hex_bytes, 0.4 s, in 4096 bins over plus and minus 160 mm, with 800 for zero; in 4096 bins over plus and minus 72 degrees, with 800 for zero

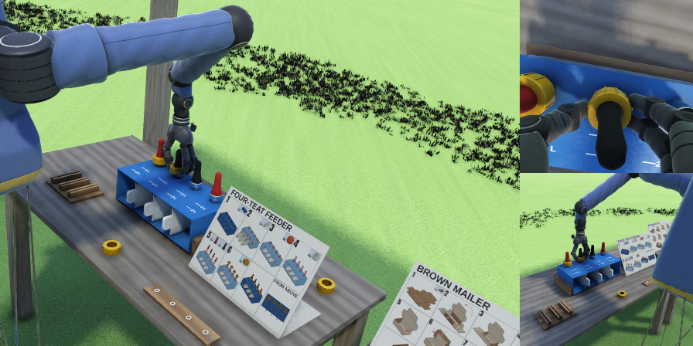R -182 907 1873, 0 100 0, 79 0 -62, 48, tips 0 -33 176, 15 38 178, -15 36 178. Base. Camera 1093, 6 43 90, 99 -14 0

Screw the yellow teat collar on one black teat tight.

82A7F3802802803CECC90800800800800800800800800800800800800
